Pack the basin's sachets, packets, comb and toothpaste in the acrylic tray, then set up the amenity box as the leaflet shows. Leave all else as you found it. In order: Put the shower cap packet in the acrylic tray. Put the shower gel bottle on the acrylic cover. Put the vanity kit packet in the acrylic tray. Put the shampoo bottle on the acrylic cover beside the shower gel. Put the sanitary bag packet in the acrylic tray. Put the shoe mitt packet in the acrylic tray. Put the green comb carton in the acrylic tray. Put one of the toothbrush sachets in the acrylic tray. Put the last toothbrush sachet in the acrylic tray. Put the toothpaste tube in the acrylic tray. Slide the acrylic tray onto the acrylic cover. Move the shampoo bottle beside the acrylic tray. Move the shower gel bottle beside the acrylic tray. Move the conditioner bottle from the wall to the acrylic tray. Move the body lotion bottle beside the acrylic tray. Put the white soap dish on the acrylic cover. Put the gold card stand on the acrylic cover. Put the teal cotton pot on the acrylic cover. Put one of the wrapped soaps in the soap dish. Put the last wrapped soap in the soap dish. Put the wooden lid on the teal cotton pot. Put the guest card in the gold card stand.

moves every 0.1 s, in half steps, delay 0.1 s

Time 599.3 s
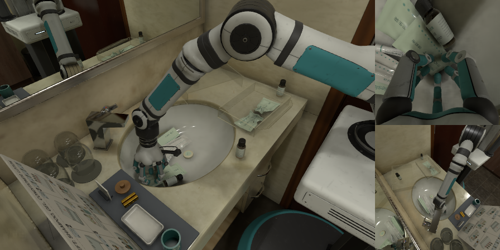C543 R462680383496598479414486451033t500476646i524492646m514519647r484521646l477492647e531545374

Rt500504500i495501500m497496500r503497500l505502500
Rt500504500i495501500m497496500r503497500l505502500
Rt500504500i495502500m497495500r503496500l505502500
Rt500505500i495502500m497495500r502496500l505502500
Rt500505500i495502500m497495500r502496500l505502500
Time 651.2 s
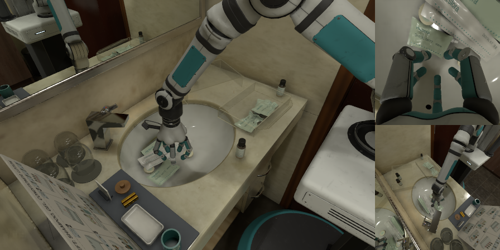C543 R482668397497600492593505536054t500465646i533489647m520528647r479528647l467489646e543526377

hold
hold
R502498501
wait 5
R502498501
hold
hold
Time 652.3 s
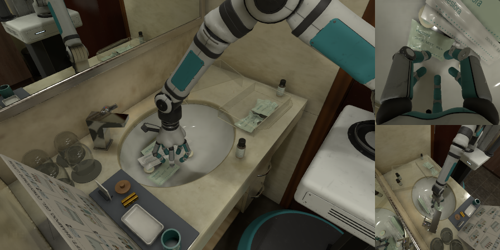C543 R481670397497600492593506536054t500465646i533489647m520528647r479528647l467489646e541528377

hold
R504520501
R504542501
R504556499
R502556499
R502544499
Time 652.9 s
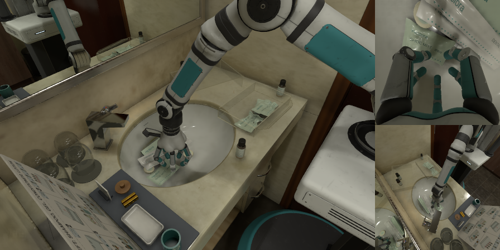C543 R481680397497600492593506536054t500465646i533489647m520528647r479528647l467489646e537535379

R502530501
hold
R502504499
R502500499
hold
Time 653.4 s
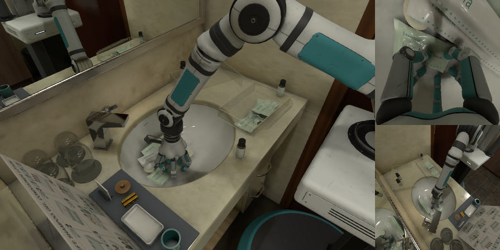C543 R481685397497600492593506536053t500465646i533489647m520528647r480528646l467489646e536539379

hold
Rt500503500i497501500m499497500r501499501l502501500
R502500499t500505500i495502500m497496500r502497501l504502500
Rm497496500
Rt500505500i495502500m497496500r503496500l504502500
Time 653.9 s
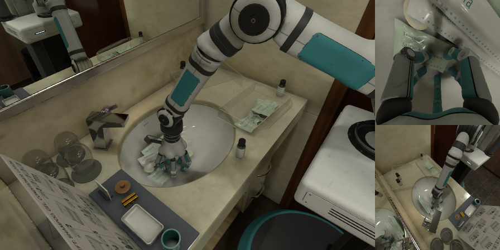C543 R481685397497600492593506536049t500468646i531490647m519527647r481527646l469490646e536539379

Rt500505500i495502500m497496500r503496500l504501500
Rt500505500i495502500m497496500l504501500
Rt500505500i495502500m497496500r502497500l504501500
Rt500505500i495501500m497496500r502497501l505501500
Rt500505500i494501500m497496500r502497501l505501500
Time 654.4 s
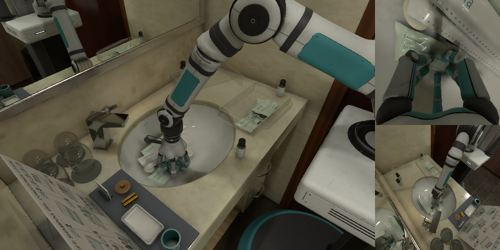C543 R481685397497600492593506536035t500475646i524493647m515521647r484521646l474492647e536539379

Rt500505500i494502499m497495500r503497500l505502500
Rt500505500i494502499m497495500r503496500l505502500
Rt500505500i494502500m497495500r503496500l505502500
Rt500505500i495502500m496495500r503496500l505502500
Rt500505500i494502499m496495499r503495499l506502499
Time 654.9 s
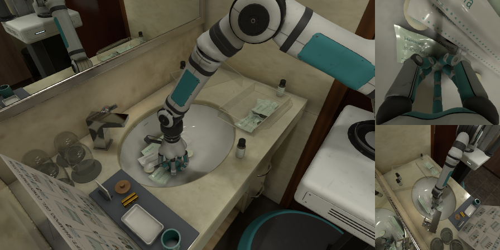C543 R481685397497600492593506536021t500483647i518494647m511515647r488517647l480494647e536539379

Rt500505500i493502499m496494499r503495499l506502499
Rt500504500r503495500l506502500
Rr503496500l505502500
Rr504495499l506502499
Rt500505497i492503496m496494496r504495496l507502496
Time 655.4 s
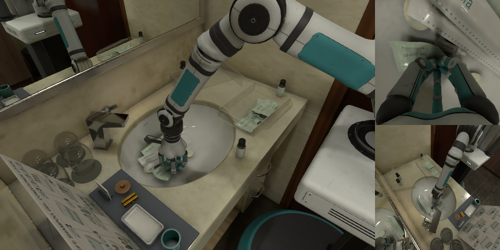C543 R481685397497600492593506536010t500488647i513496648m507510647r491512648l486496648e536538379

Rt500509495i487504493m493490493r507492493l511503493
Rr507492494
R502502499t500508496i487504493m492491494r507492494l510502494
Rt500507496i487505492m492490493r508491493l510503494
hold
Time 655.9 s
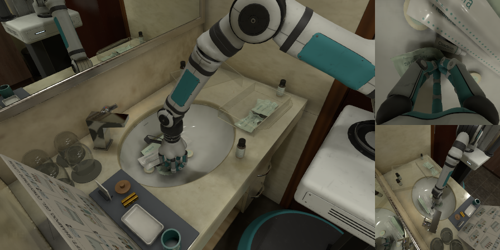C543 R481685397497600492593506536004t500493645i510497647m507507646r491509646l490497645e536539379

Rt500506497i488504493r508492494l509503495
hold
Rt500505497i489504493m493491494r508493495
Rt500505497m493492494r507493495l508502495
Rt500504498i490503494m494492495r507494495l507502496
